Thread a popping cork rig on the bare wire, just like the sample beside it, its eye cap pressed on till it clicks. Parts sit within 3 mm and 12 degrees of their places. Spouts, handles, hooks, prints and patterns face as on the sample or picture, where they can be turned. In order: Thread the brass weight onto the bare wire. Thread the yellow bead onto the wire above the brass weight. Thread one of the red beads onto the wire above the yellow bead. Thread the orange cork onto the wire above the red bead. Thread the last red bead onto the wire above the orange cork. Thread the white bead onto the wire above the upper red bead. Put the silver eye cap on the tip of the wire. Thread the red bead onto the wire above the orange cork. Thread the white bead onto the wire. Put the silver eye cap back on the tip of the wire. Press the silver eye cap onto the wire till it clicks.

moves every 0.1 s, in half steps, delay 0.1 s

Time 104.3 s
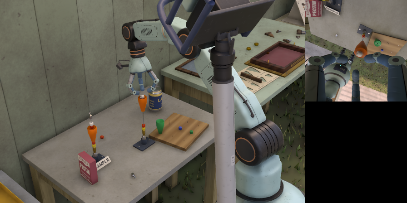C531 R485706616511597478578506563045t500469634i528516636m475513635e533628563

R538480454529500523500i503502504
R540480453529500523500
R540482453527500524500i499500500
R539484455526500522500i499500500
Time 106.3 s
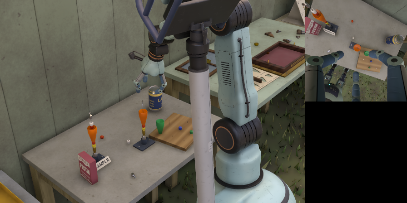C531 R488699613476595518575506565071t500457645i538522646m462521645e552600538

hold
hold
hold
hold
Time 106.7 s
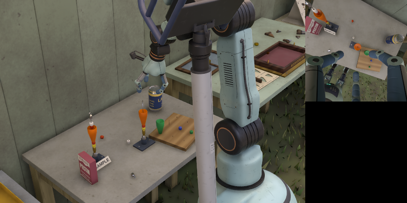C531 R489698611476595519575506565071t500457645i538522646m462521645e552601538

hold
hold
R485500506t500506494i489494487m511494487
R468502513499498498500t500511490
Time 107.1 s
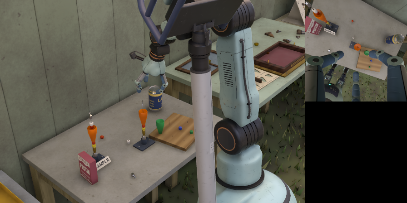C531 R489698611476595519575506565069t500458645i537521645m463521645e552600538

R448512522497496495500t500511489i491495490m509495490
R433524528496494493500t500509493i492495497m508495497
R427544529495494491500m505497499
R430562527495492491500t500503499m505497500
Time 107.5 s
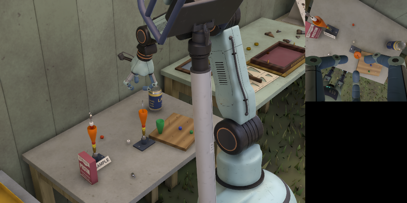C531 R476702616479597516573505568039t500472633i523514633m477513633e544603546

R438574525494492494500t500504500i496497500m504498500
R446582523494492494500t500506500
R450586521496494493500t500503499i498499498m502499498
R452584520496494493500t500507497i492496495m508496495
